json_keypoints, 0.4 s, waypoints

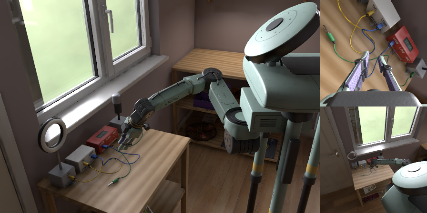R 731 -164 870, 49 -16 -86, 40 -83 38, 24. Base. Camera 456 957 1664, 7 -88 -47, -100 -6 -3
{"arm": {"points": [671.7, -145.3, 972.7, 722.0, -145.7, 861.5, 739.6, -182.7, 878.4]}, "base": [0.0, 0.0, 0.000]}

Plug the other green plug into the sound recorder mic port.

{"arm": {"points": [720.9, -63.7, 982.3, 722.4, -40.9, 862.4, 756.1, -69.6, 865.6]}, "base": [0.1, 0.0, 0.000]}
